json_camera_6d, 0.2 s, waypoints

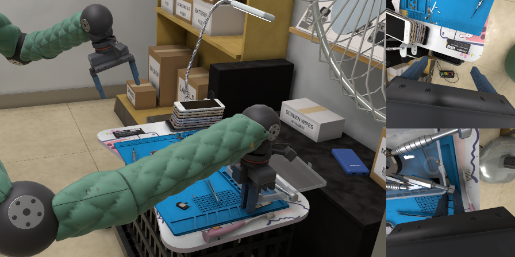R 128 180 1044, -6 90 44, 45 41 -79, 12. L -218 -122 1337, 23 86 46, -87 39 -29, 101. Base. Camera 618, 6 -90 -43
{"right": {"position": [0.128, 0.180, 1.044], "rotation": [0.890, -0.148, 0.431, 0.452, 0.415, -0.790], "gripper": 0.012}, "left": {"position": [-0.218, -0.122, 1.337], "rotation": [0.430, 0.333, -0.839, -0.872, 0.393, -0.291], "gripper": 0.101}, "base": [0.000, 0.000, 0.000]}

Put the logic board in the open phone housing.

{"right": {"position": [0.128, 0.180, 1.043], "rotation": [0.889, -0.144, 0.434, 0.453, 0.412, -0.791], "gripper": 0.009}, "left": {"position": [-0.218, -0.122, 1.337], "rotation": [0.430, 0.334, -0.839, -0.872, 0.392, -0.292], "gripper": 0.101}, "base": [0.000, 0.000, 0.000]}
